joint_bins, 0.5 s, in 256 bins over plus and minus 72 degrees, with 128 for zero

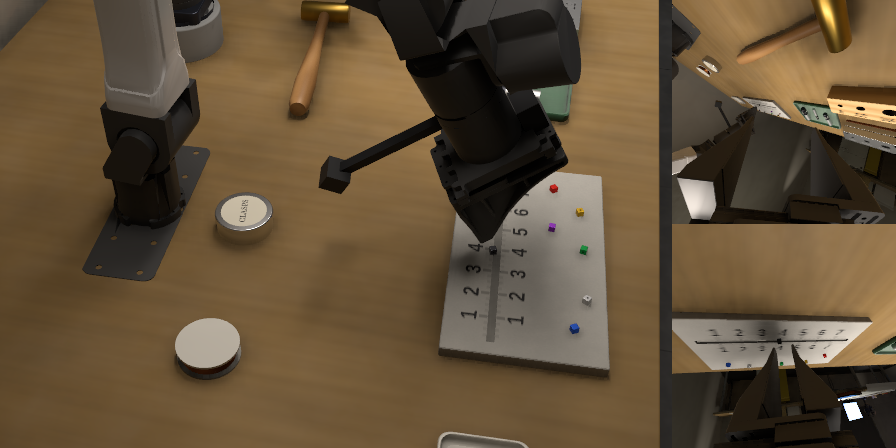R joints -7 0 123 32 77 -23, 383 -319 45, 43 18 -89, -33 94 3, 20. L joints 53 -32 140 22 84 19, 211 48 123, 38 -67 -64, 67 67 -31, 75. Camera 376 -957 624, -14 72 -68, 98 18 -1

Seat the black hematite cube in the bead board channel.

129 131 133 115 130 131 68 128 128 128 128 128 128 255
